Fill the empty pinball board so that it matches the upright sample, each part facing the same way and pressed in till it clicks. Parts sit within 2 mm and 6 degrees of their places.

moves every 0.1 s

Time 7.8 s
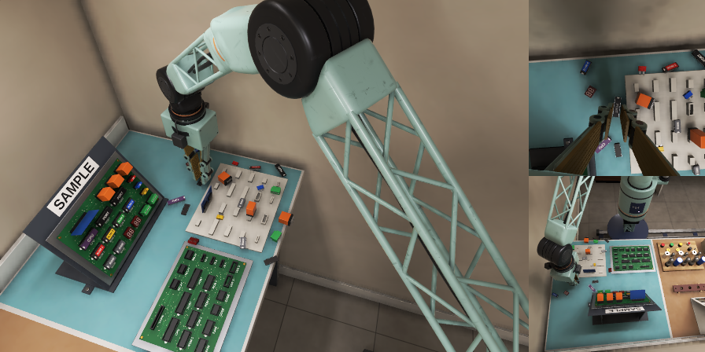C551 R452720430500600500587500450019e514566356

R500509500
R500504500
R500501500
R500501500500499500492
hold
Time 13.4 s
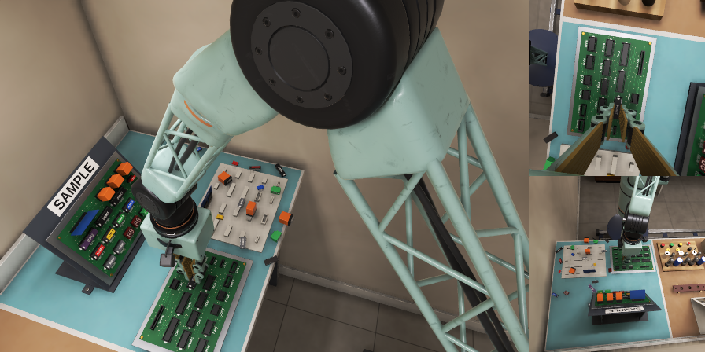C551 R455718350500600500405500531013e512537313

R500509500
R500511500
hold
hold
R500506500
R500502500501500500510
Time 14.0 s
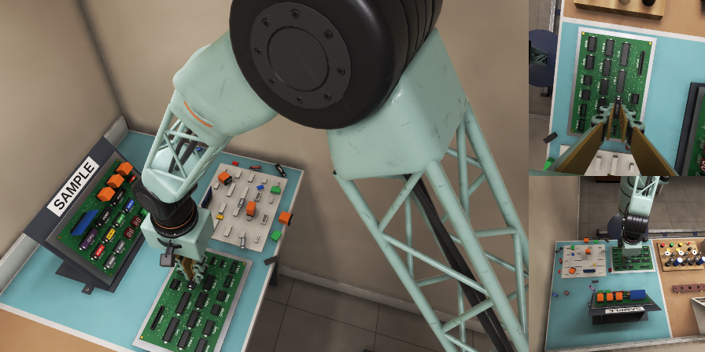C551 R455718350500600500405500531013e512537313

R500501500501500500506
hold
hold
R500499500
R500493500500500501500
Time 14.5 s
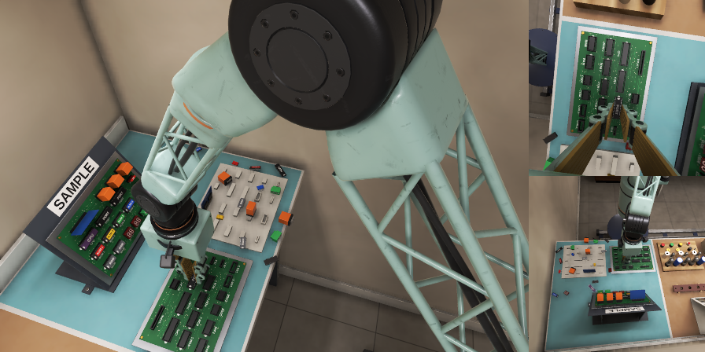C551 R455718350500600501405500531019e512537312

R501485501501501502500
R504474505503504504500
R507469510504508507500
R515474521505517510500
R522485532506525513500
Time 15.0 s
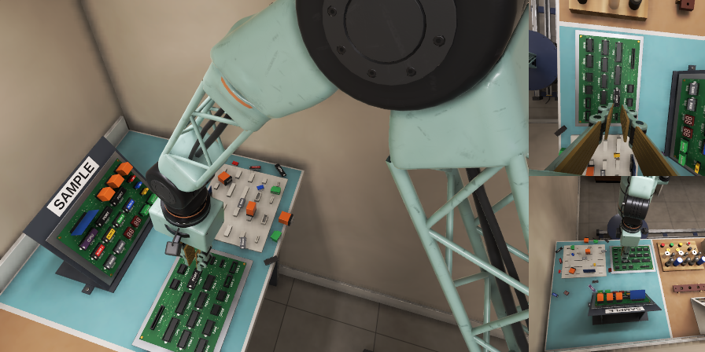C551 R459706355490599508411488544019e525527308

R527495540505531515500
R530498544505534516500
R530501546504535516500
R529501544504534517500
R529502544503532517500
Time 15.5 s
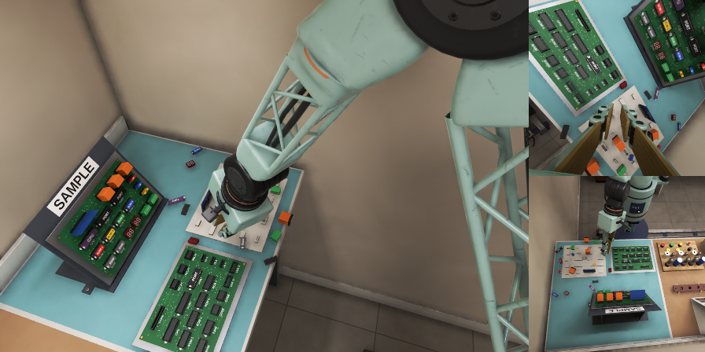C551 R474704377472592528461463584019e539523314

R530502545503529517500
R532502547502530518500
R530502545502531519500
R530502547502531521500
R529503547503530521500
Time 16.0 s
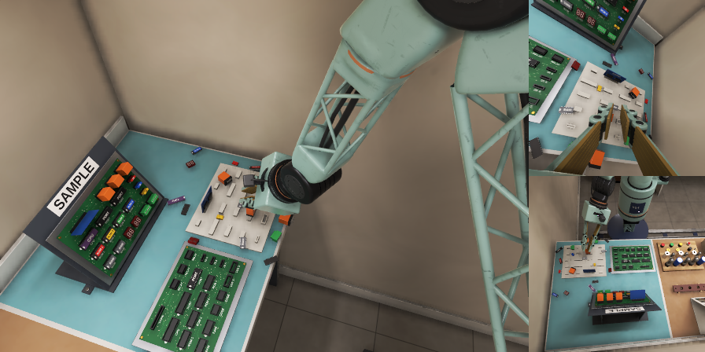C551 R490705401461579548525459588019e546527328

R529503546503529522500
R529502546503528523500
R529505547502527524500
R528508547502526525500
R525515543502522523500
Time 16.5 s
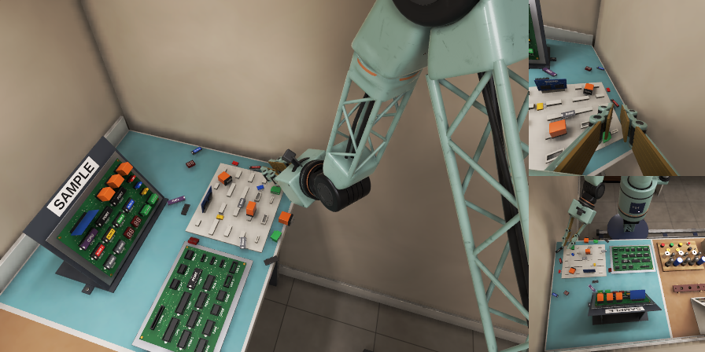C551 R506707426460560569578482561019e549540350

R521521535502518519500
R515521525502513513500
R508516514502508507500
R503509506
hold
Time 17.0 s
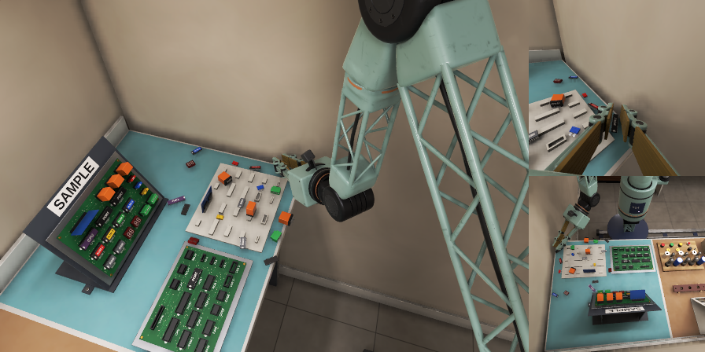C551 R513715437462551577590500544019e547554366

R500501500
hold
hold
hold
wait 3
R500506500
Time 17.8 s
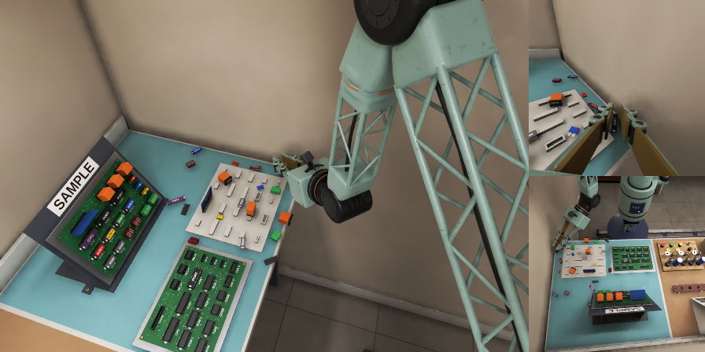C551 R513716437463550578590499544019e547555366

R500512500
R500515500
R500513500
R500509500
R500505500
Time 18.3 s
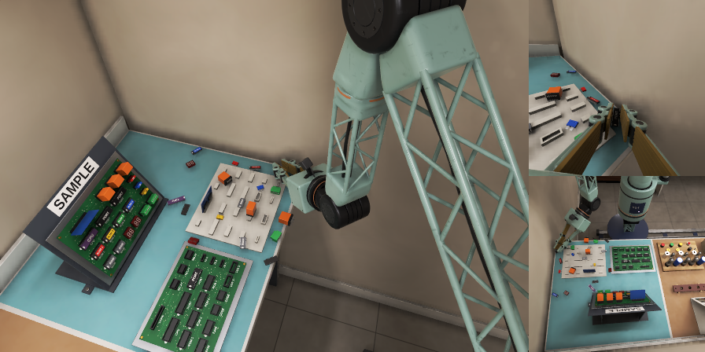C551 R513722437463550578590499544019e544561371

hold
hold
R500500500499500500494
hold
hold
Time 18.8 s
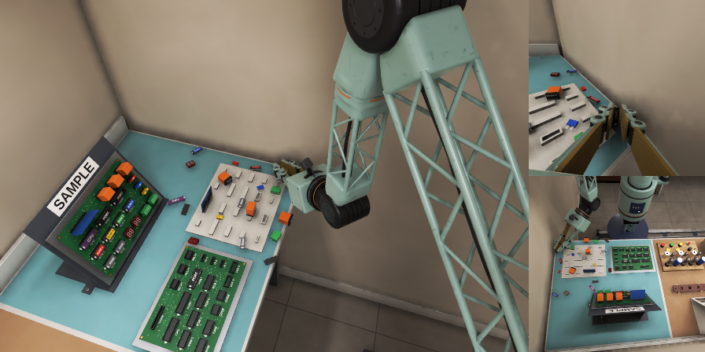C551 R513722437463551578590500544015e544561371

hold
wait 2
R500494500501500501500
R500486500
R500473499502500501500
R497463497502501502500
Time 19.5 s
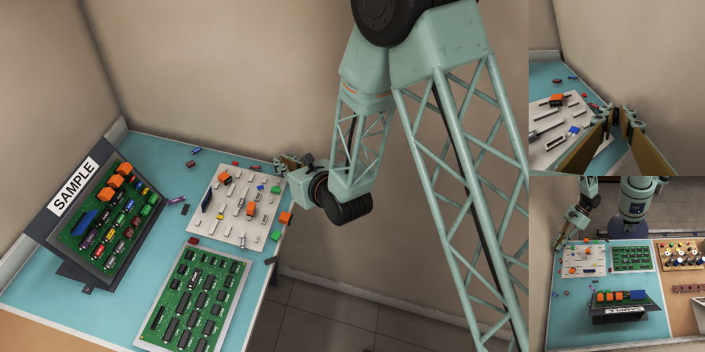C551 R513714437462548579590500543015e546556368

R489460491498501504500
R479465485493501505500
R467476477486503505500
R457487471480504505500
R453493467476505504500
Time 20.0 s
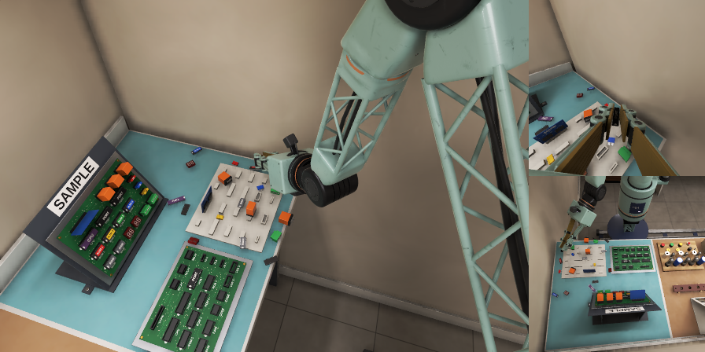C551 R496700426461561569592518536015e546536344

R454496467475506504500
R453496467475506502500
R454497469475507501500
R463497476480506501500
R475499485487504500500
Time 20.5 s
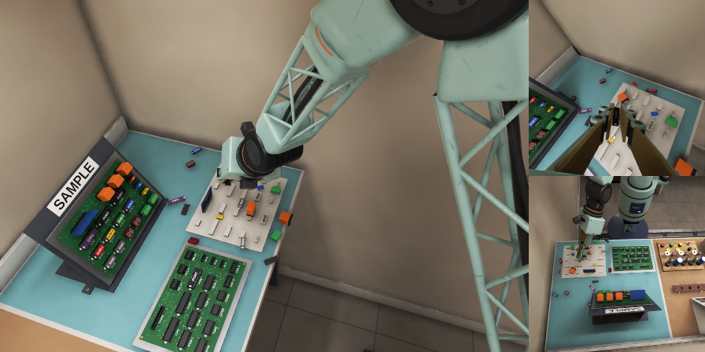C551 R474699410466583545594531513015e541528326

R483499489491502500500
R482499489492502500500
R481499489492502500500
R480499488492503499500
R472498482488506498500
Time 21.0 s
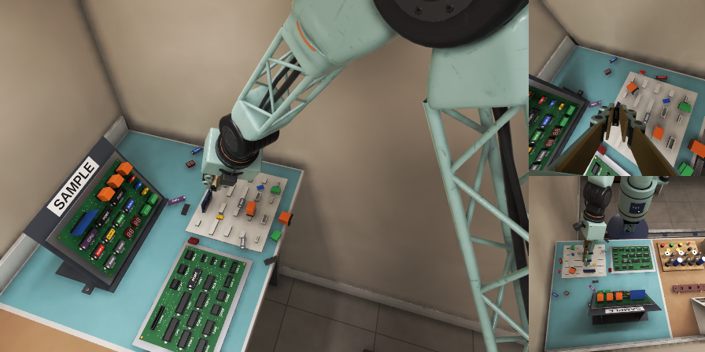C551 R465699405470589533595531502015e538528324

R460498474483509496500
R451503469479511493500
R449509468477512491500
R452518470478511490500
R461528476482509490500
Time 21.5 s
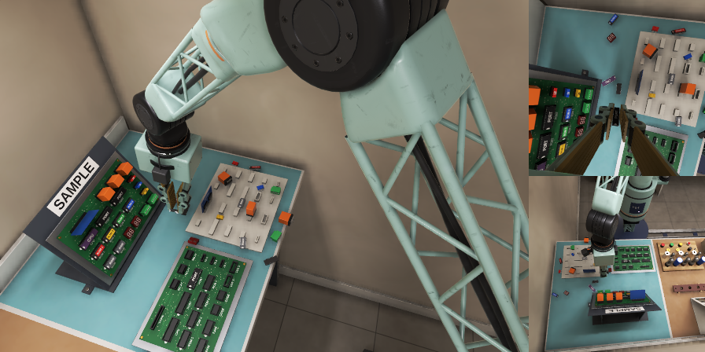C551 R440703390490599503596510473015e519540327

R472534483486506493500
R484535491491503496500
R494529497495501499500
R498520499
R500510500499500501500
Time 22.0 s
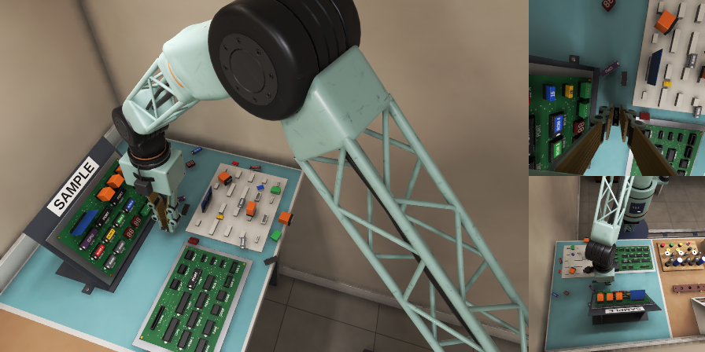C551 R434717387498600491595499468015e505556336

R500505499
hold
hold
hold
R499501499501500500500
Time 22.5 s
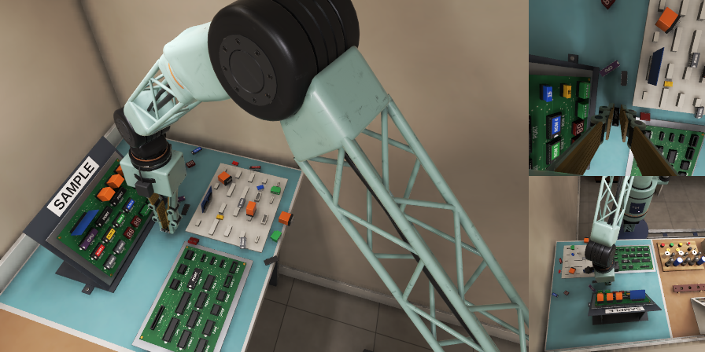C551 R434718386497600491595500468015e504556336

R499501497
R498502495502500500500
R498503495502500499500
R498505494502500499500
R498506495503500499500
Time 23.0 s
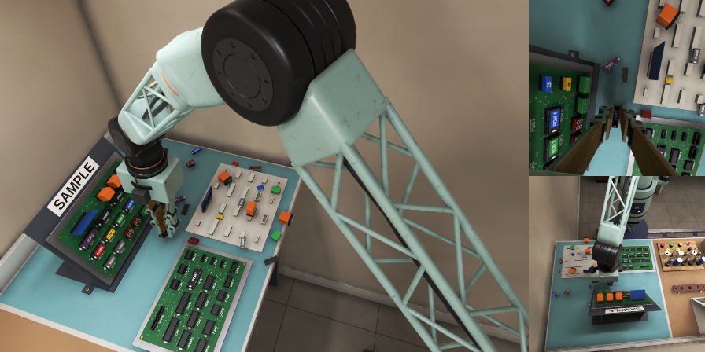C551 R433719384498600495595500468015e503555333

R498507495503500499500
R498508496502500499500
R499507498502500499500
R500506499
R500505500501500500500
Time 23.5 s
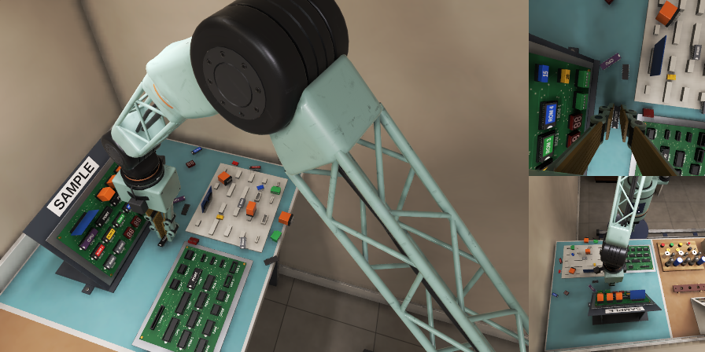C551 R433722382500600500595500468015e501555330

hold
hold
R500502500
R500501500500500500505
hold
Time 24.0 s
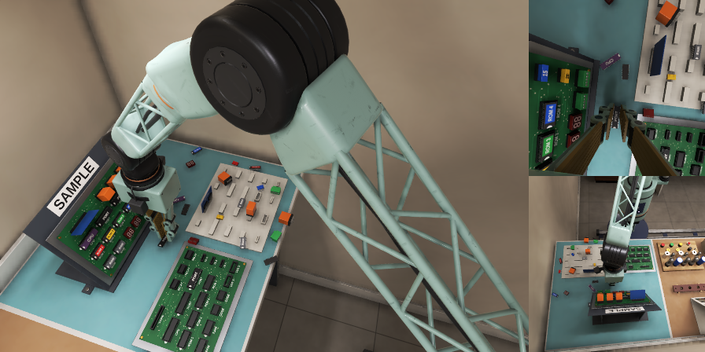C551 R433722382500600500595500468015e501555330

hold
hold
hold
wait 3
R499499496
R498499492
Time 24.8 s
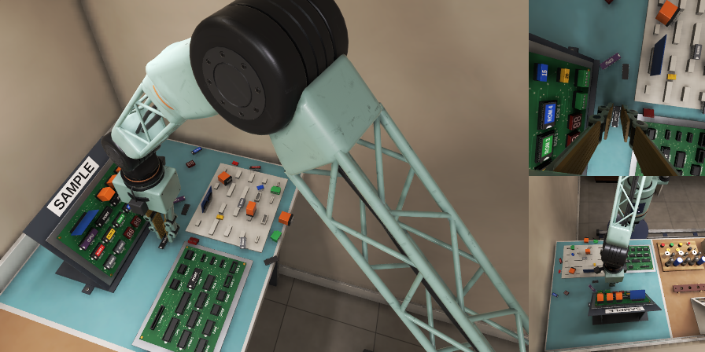C551 R433722381500600500595500468020e501555330

R497500491499500500500
R498500493
R499500496
hold
hold
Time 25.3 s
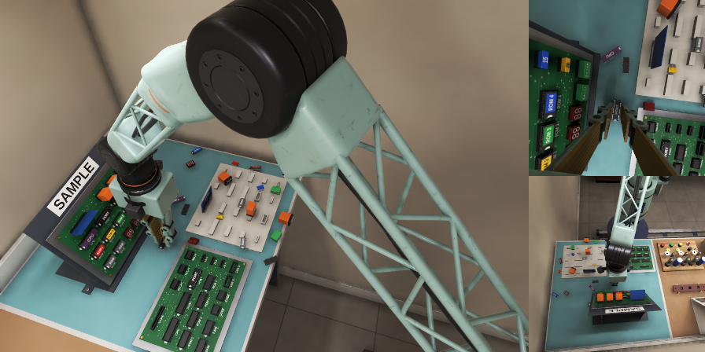C551 R432722378500600499595500468020e500555328

R500500500500500500490
hold
hold
hold
hold
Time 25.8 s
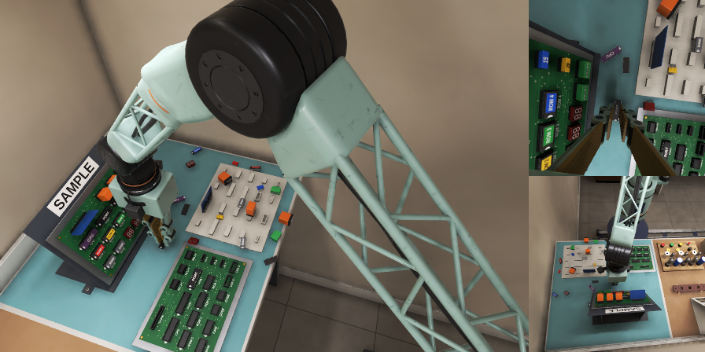C551 R432722378500600499595500468013e500555328

hold
R501494499
R502486496500500500504
R506478485
R512476472
R519482458500499499500
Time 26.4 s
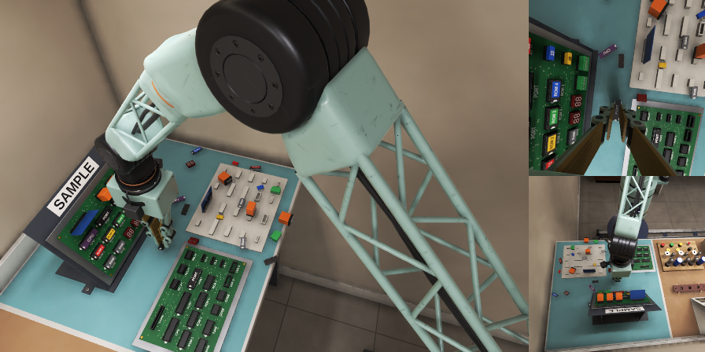C551 R434714372499600500595501468013e505547322

R522492448
R524499442
R525501442
R523505448
R519510457
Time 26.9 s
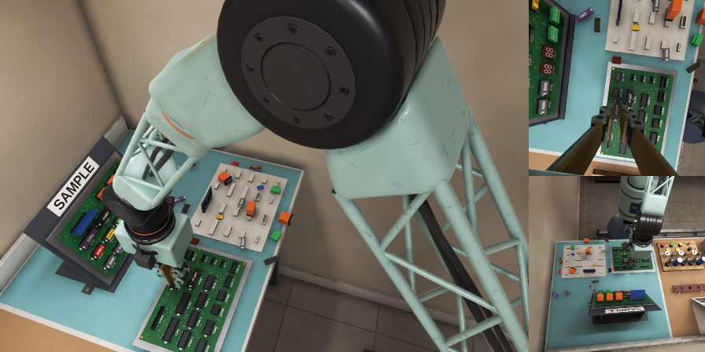C551 R446712342499600502595502469013e511535305

R513511471
R507509484
R503505494
hold
hold
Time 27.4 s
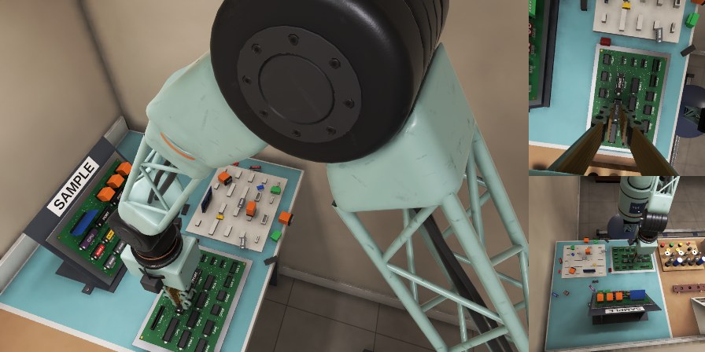C551 R450716334500600500595500469013e510535303

hold
hold
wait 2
R499502500
R499503500
R499504500
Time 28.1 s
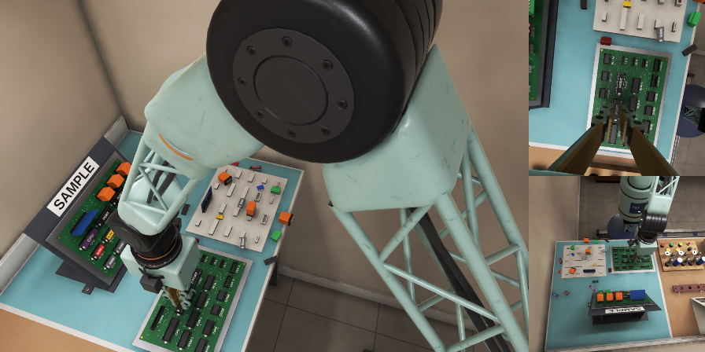C551 R450717334500600499595499469013e509535303

R500503500
R500503500
R500502500
R500503500
R500505500
R500507500
R500509500
R500510500
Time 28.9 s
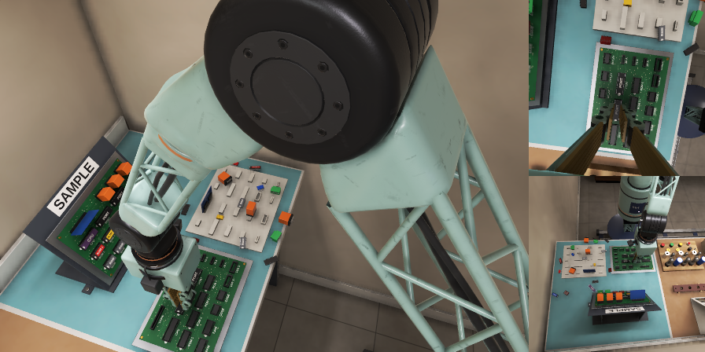C551 R450718334500600500595500469013e509536303

R500512500
hold
hold
hold
R500506500
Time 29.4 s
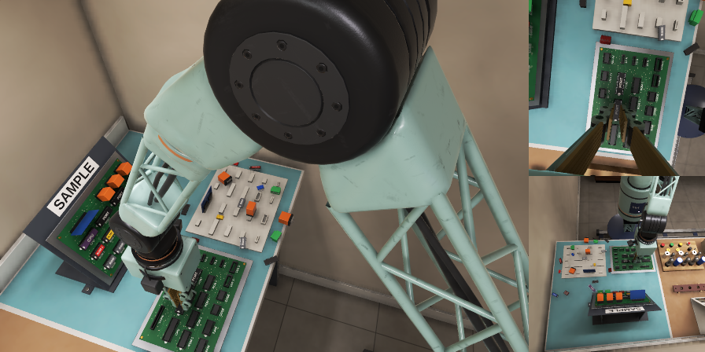C551 R450718334500600500595500469013e509536303

R500502500500500500510
R500501500500500500506
hold
hold
R500499500
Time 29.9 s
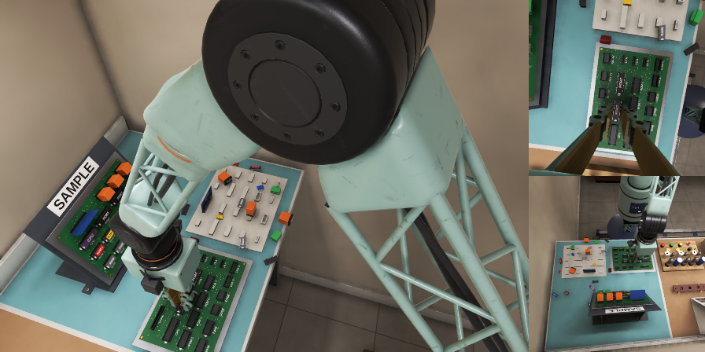C551 R450718334500600500595500469019e509536303

R500494501
R501489504
R502484514
R502484526500500500493
R504487541500500501500
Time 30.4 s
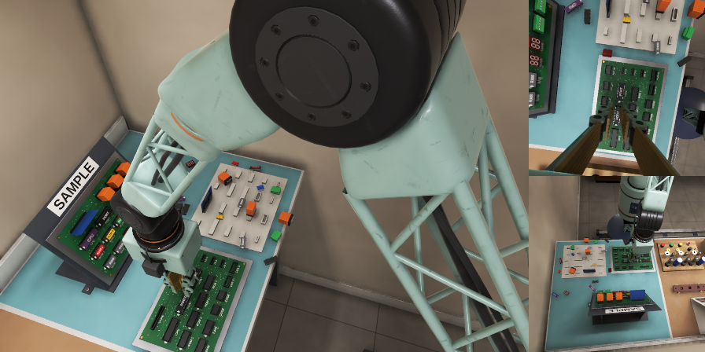C551 R451711342500600500595500469014e513533305

R505492553
R506496559501500501500
R505496560
R506496560502500501500
R506497560
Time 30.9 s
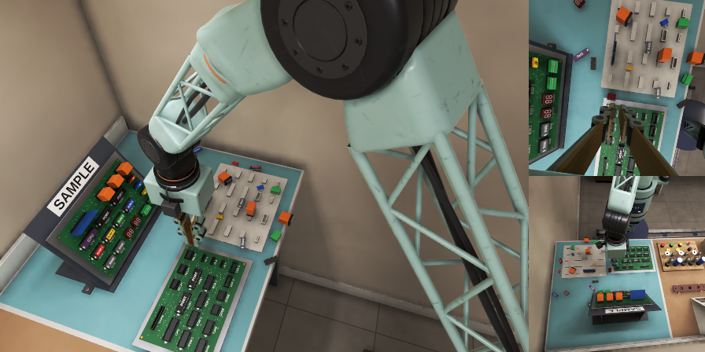C551 R455708374498600499595502469012e518537321

R506496560502500501500
R506497560502500501500
R506497556503500501500
R505497549503500501500
R503498535
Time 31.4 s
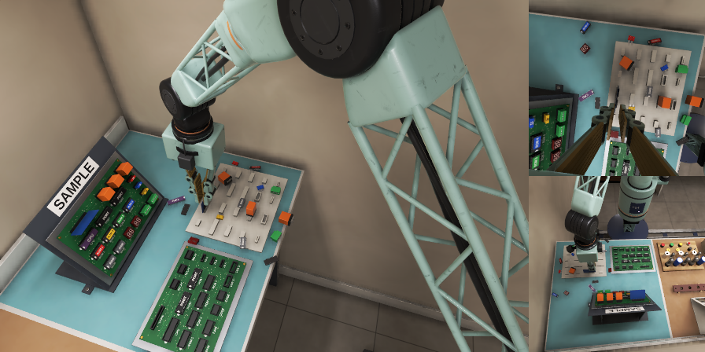C551 R458706403496600499595504469012e522544337

R502499522
R500500509
hold
hold
hold
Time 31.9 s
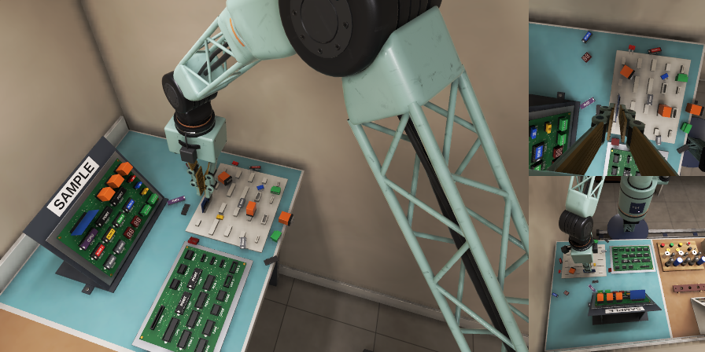C551 R458706407496600501595504469012e522545339

R500500500
hold
hold
R500506500
R500511500
R500515500
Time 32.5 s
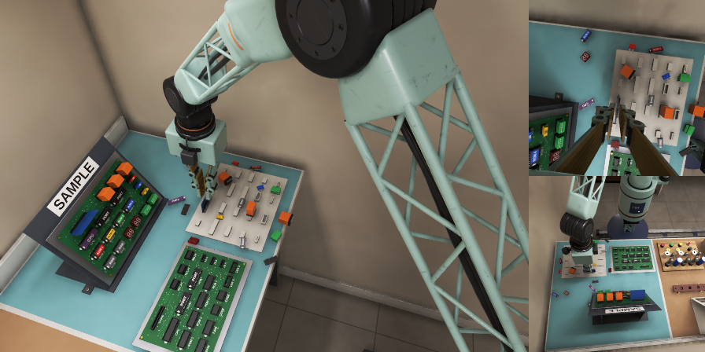C551 R458709407496600501595504469012e522546340

R501513499
R501508499
R500504500
hold
hold
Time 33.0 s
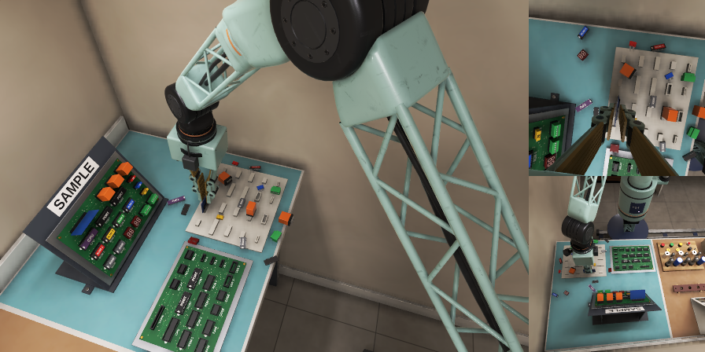C551 R459713407496600501595504469012e520548341

R500500500500500500488
R500500500
hold
hold
hold
hold
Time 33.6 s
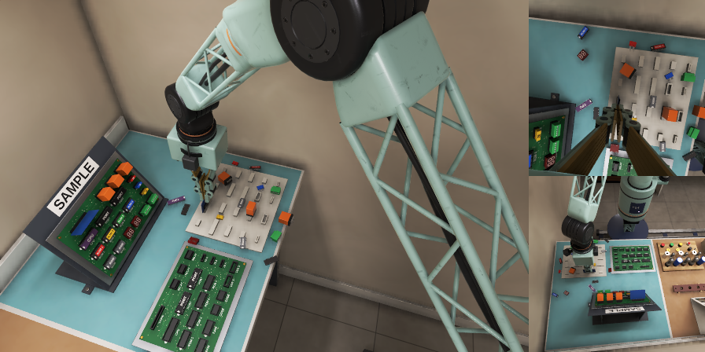C551 R459713407496600501595504469000e520548341

hold
hold
R500495500
R500490498
R498488489
R494490478
